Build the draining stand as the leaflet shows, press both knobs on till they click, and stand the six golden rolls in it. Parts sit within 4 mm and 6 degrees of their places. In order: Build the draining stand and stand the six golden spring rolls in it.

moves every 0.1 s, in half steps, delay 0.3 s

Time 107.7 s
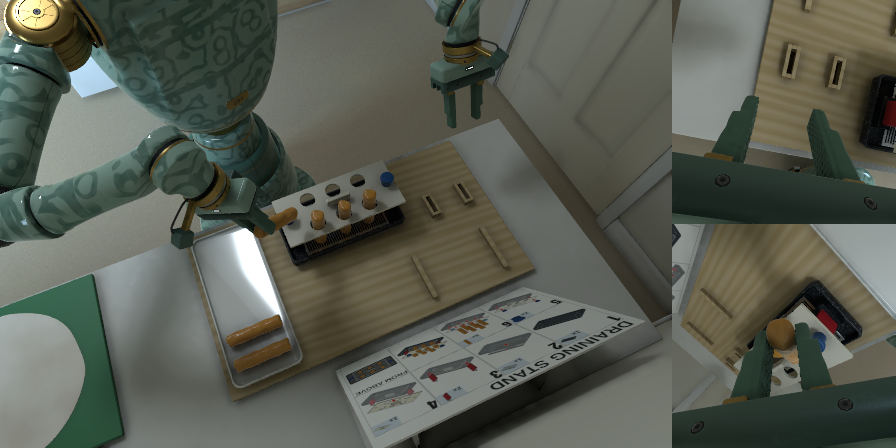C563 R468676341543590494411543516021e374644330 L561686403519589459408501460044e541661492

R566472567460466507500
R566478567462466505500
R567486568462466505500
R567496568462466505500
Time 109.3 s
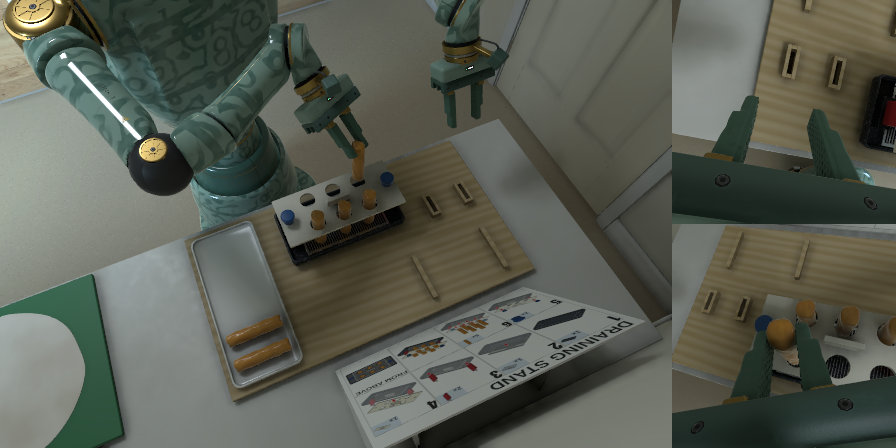C563 R507678380554570453434499425021e432640348 L561686403519589459408501460044e541661492

R500530500
R499552501
R497568500
R497570500
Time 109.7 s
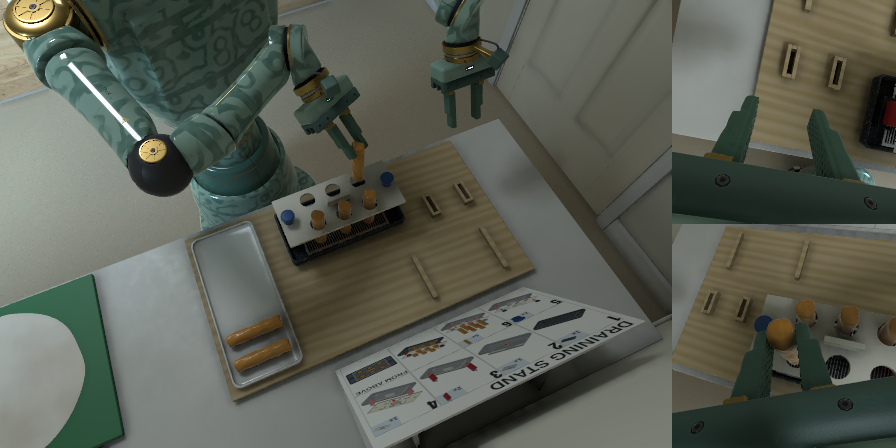C563 R507679380553570452434499425021e432641348 L561686403519589459408501460044e541661493

R497560500
R499542501
R499526501
R499512501
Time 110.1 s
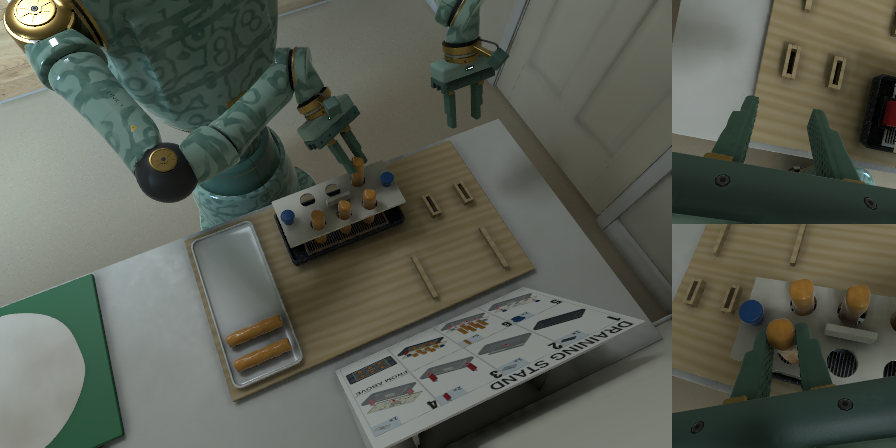C563 R507692380553570452434499425021e431648350 L561686403519589459408501460044e541661492

hold
hold
hold
R500498500500500500517
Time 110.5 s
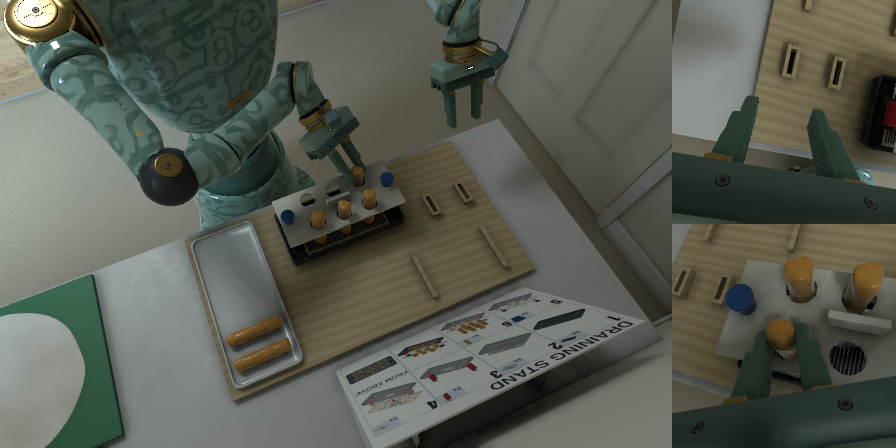C563 R507698380553570452434499425021e431652350 L561686403519589459408501460044e541661492

hold
hold
hold
hold
hold
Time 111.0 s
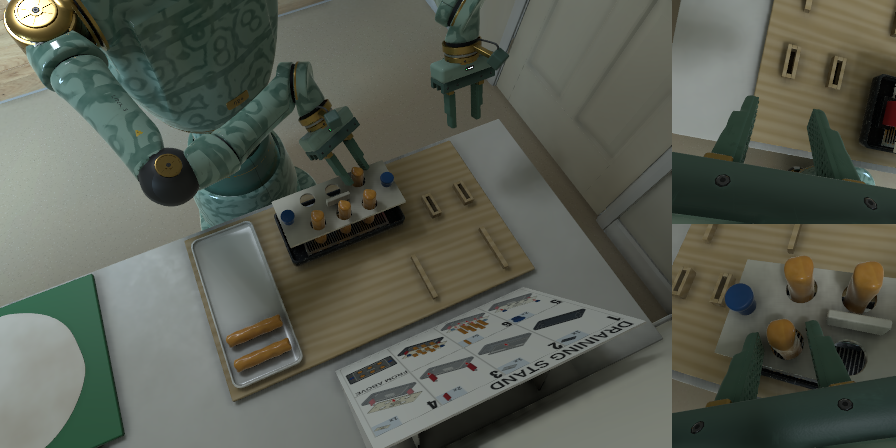C563 R507698380553570452434499425038e431652350 L561686403519589459408501460044e541661492

R494486505
R487470509503500500500
R478456506510508499500
R470450497519516497500
R459458478527524494500
R448474458533530495500
